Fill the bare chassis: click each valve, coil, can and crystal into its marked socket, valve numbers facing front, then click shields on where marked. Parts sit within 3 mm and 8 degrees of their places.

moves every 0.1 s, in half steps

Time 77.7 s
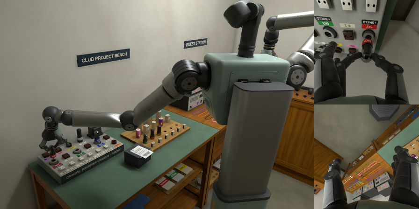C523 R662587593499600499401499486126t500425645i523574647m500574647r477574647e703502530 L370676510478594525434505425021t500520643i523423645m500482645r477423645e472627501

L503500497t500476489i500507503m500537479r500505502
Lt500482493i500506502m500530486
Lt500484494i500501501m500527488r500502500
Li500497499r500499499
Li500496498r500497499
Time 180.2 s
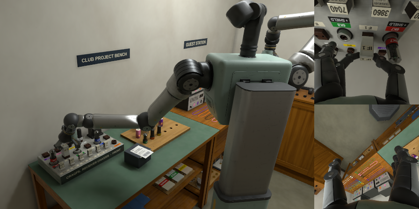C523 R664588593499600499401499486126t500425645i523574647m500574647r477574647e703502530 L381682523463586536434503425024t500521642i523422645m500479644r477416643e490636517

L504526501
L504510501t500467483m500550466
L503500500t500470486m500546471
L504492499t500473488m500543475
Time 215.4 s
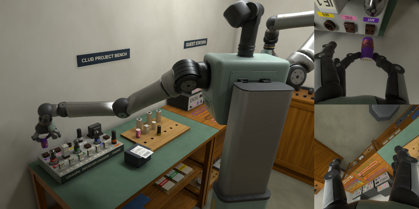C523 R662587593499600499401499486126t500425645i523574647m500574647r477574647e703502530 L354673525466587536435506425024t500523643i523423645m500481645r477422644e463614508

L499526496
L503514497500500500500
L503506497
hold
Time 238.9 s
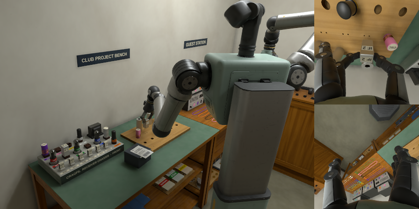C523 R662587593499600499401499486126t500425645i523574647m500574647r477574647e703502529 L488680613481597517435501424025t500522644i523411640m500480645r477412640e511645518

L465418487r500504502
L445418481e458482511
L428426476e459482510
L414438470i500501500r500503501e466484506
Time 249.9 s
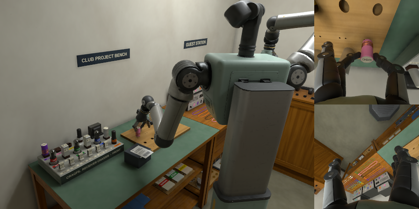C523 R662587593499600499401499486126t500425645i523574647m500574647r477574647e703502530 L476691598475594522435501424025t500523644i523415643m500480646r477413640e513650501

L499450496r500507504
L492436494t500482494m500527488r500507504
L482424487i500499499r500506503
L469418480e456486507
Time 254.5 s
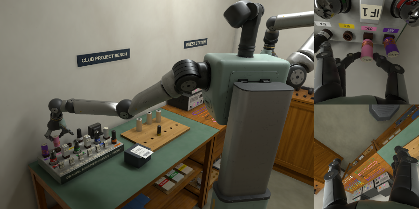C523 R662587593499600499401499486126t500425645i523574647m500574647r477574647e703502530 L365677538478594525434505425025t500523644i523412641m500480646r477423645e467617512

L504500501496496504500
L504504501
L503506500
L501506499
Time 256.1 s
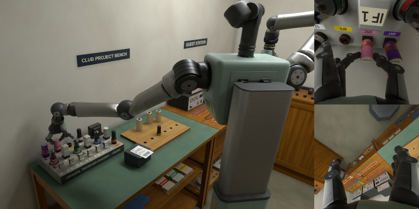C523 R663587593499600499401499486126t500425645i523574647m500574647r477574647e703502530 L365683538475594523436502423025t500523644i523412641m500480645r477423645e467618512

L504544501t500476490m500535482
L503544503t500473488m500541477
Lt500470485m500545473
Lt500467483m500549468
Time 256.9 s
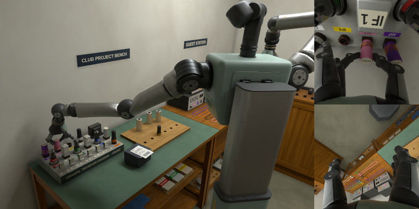C523 R663588593499600499401499486126t500425645i523574647m500574647r477574647e703502530 L365684538474594523436501423024t500521643i523412641m500480644r477422645e467618512

L504498501t500473487m500543475r500501500
L504490501t500476490m500539480
L503490500t500478491m500535483
Lt500479492m500533485
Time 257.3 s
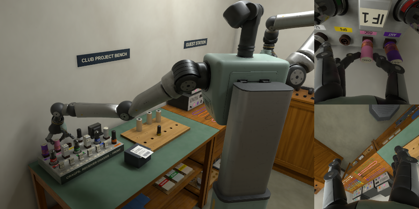C523 R662587593499600499401499485126t500425645i523574647m500574647r477574647e703502530 L365683538476594523436502423025t500522643i523412641m500480645r477423646e468619512

Lt500481493m500530486r500499500
Lt500482494m500528488
Lt500487496m500520493
L501494499t500495499m500507498r500501500
Lt500500499m500499500
L501484499
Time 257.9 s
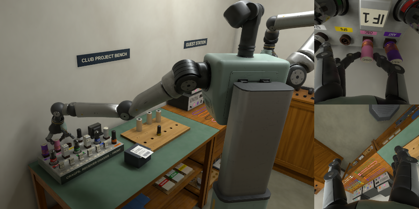C523 R662587593499600499401499486126t500425645i523574647m500574647r477574647e703502530 L365683538476594523436502423028t500525644i523412641m500479646r477423646e468619512

L503470500t500500499
L516458504t500500499m500500499e511508511
L531456511t500502500m500498500
L554464523t500504500i500495497m500494500r500491496
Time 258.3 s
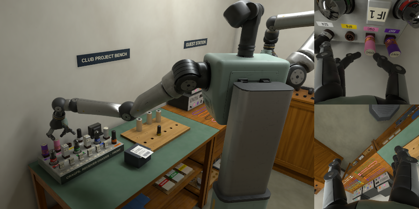C523 R662587593499600499401499486126t500425645i523574647m500574647r477574647e703502530 L368675539476594523436502423029t500525643i523412641m500478645r477423645e471621514

L575476533t500502501i500493495m500496501r500483491
L590484543t500502501m500497501r500483490
L596488546499500499500i500490492r500487491
L600492547m500499500r500489491
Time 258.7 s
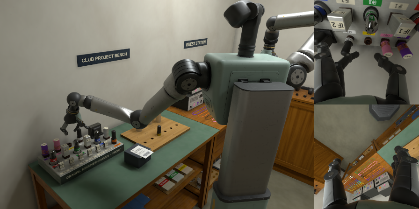C523 R662587593499600499401499486126t500425645i523574647m500574647r477574647e703502530 L386671548475594522436502423037t500528644i523406636m500474646r477407636e485633515

L600494547i500493494r500491493
L597496544500500497500r500494496
L599498546i500496496r500497498
L599500546497502497500
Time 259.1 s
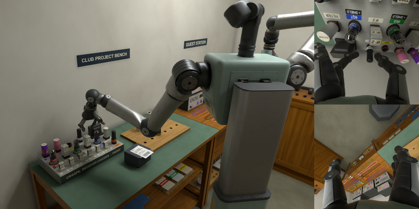C523 R662587593499600499401499486126t500425645i523574647m500574647r477574647e703502530 L407670558476595522436502423037t500528644i523401633m500473646r477397629e497642511

L597500547e527520470
L597498547e521516470
L597500544500500497500r500499499e517514472
L597500544499500496500
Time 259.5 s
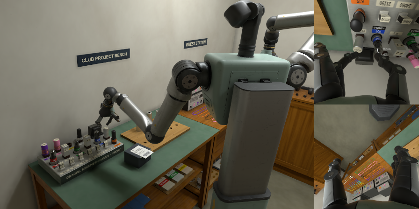C523 R662587593499600499401499486126t500425645i523574647m500574647r477574647e703502530 L428670569477595521436501423038t500528644i523402633m500473646r477398630e503646503

L596500546
L596498546
L596500546499502496500
L596500546r500498498
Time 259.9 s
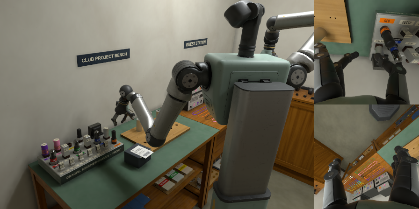C523 R662587593499600499401499486126t500425645i523574647m500574647r477574647e703502530 L450670579479596519436501424038t500528644i523402633m500473646r477399631e503647499

L595498544
L597498547499500499500
L596500546e486492520
L595502544500500497500e490492527
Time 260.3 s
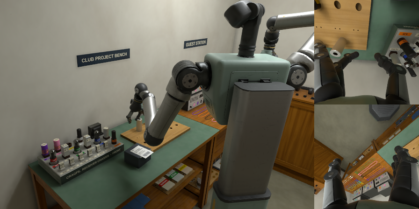C523 R662587593499600499401499486126t500425645i523574647m500574647r477574647e703502530 L471670589479596518436500423038t500528644i523402633m500473646r477399631e500646500

L595504544
L596506546500500497500
L597510544
L595516544500502497500
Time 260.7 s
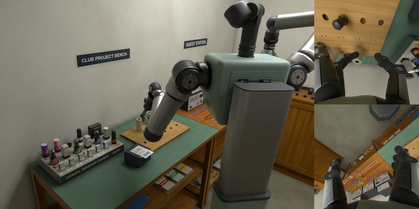C523 R662587593499600499401499486126t500425645i523574647m500574647r477574647e703502530 L492672600480596517436501423038t500528644i523402633m500473646r477399631e501645507

L590522543500502497500
L579528537
L564534530
L540538517
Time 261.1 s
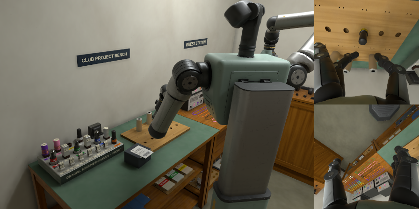C523 R663587593499600499401499486126t500425645i523574647m500574647r477574647e703502529 L509679608481597517435501424038t500528644i523402633m500473646r477399631e507645515

L518534507
L507526499
L500516497
hold
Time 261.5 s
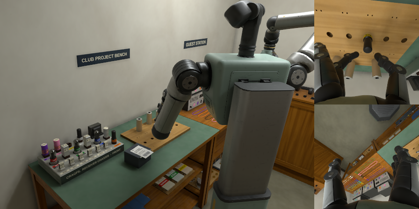C523 R663587593499600499401499486126t500425645i523574647m500574647r477574647e703502529 L512685609481597517435501424038t500528644i523402633m500473646r477399631e510646514

hold
hold
hold
hold
L494500497
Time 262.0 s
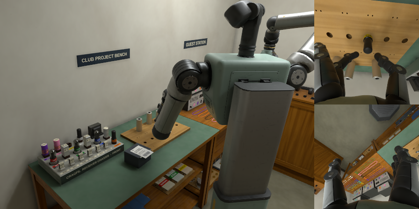C523 R663587593499600499401499486126t500425645i523574647m500574647r477574647e703502529 L512685609481597517435501424038t500528644i523402633m500473646r477399631e511646514

hold
hold
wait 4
L500510497
L500520497t500499500m500501500r500498498
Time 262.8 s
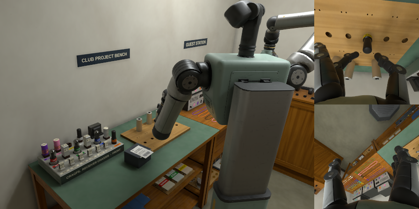C523 R663587593499600499401499486126t500425645i523574647m500574647r477574647e703502529 L511686609481597517435501424038t500528644i523402633m500473646r477399631e511646514

L500528497t500500501
L500528497t500492498i500497497m500513497r500500499
L500522497t500499500i500495496m500501500r500498498
L499512499t500497500m500502500
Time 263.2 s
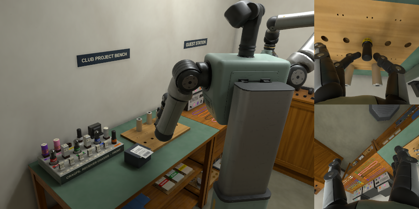C523 R663587593499600499401499486126t500425645i523574647m500574647r477574647e703502529 L512692609482597517435501424027t500525644i523402633m500480645r477401633e514648512

Lt500496501m500501502
Lt500492501m500507501
Lt500492500m500507500
Lt500482493i500501501m500527488r500499499
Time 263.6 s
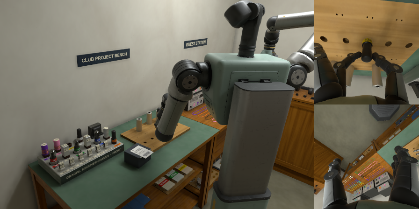C523 R663587593499600499401499486126t500425645i523574647m500574647r477574647e703502529 L511692609481597517435501424023t500521645i523398630m500481647r477400632e515648512

Lt500470483i500504503m500544470r500502502
L500492497t500463476i500507506m500552457r500505504
L500482497i500507506m500551459r500507505
L499470499t500464478i500506505m500553458r500507505
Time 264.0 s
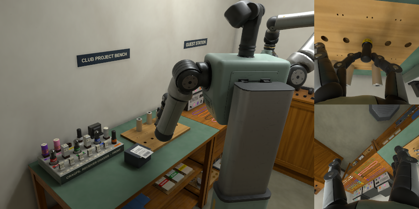C523 R663587593499600499401499486126t500425645i523574647m500574647r477574647e703502529 L512691609481597517435501424018t500518643i523404635m500482646r477405636e514648512

L499462499i500506504r500507505
L496450496i500505503r500507504
L490438493e466484520
L477428489
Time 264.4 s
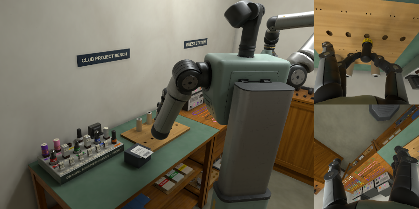C523 R663587593499600499401499486126t500425645i523574647m500574647r477574647e703502529 L511681609481597518435501424018t500518643i523414642m500482646r477414641e508645515

L462422481i500497498r500505503
L442426473501500501500m500553457r500506503
L427434466504500504500
L418450460506500509500
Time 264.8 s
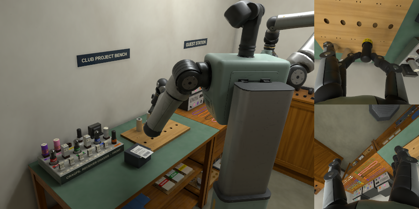C523 R663587593499600499401499486126t500425645i523574647m500574647r477574647e703502529 L499665604480596519435502424018t500518643i523415642m500482646r477419644e498642513

L410460457507500510500r500503501
L408472459510500510500
L407480457511500511500e478498446
L405486456511500514500e485502445
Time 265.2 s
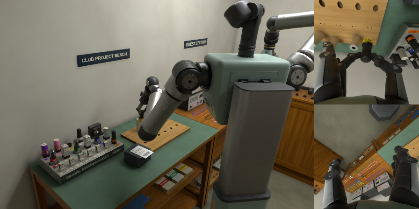C523 R662587593499600499401499486126t500425645i523574647m500574647r477574647e703502530 L479659595473593526435503424018t500518643i523414642m500482646r477422645e492642502

L403490456511500514500
L404494457511500511500
L403494459511500511500
L404496457508500509500
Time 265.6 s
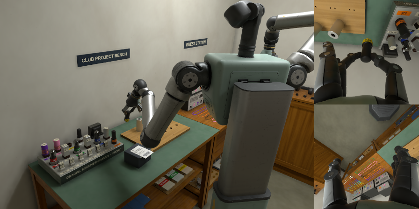C523 R662587593499600499401499486126t500425645i523574647m500574647r477574647e703502530 L457657586466588534434503425018t500518643i523414642m500482646r477422645e499646493

L403498456
L401498457
L401500457499500499500
L400500459496500496500
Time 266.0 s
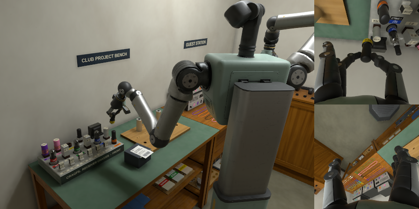C523 R662587593499600499401499486126t500425645i523574647m500574647r477574647e703502530 L436657576465587535434504425018t500518643i523414642m500482646r477422645e508649501

L401498457493500493500
L401496457492500489500
L401496457490500487500
L398496457490498487500
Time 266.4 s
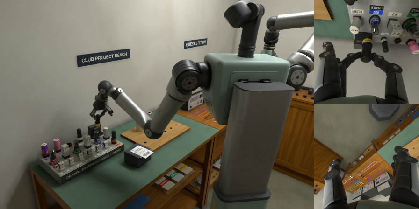C523 R662587593499600499401499486126t500425645i523574647m500574647r477574647e703502530 L414657567473591530434505425018t500518643i523414642m500482646r477422645e499643512

L401496457489498489500
L403498456489500489500
L403502456492500489500
L405514459494500491500
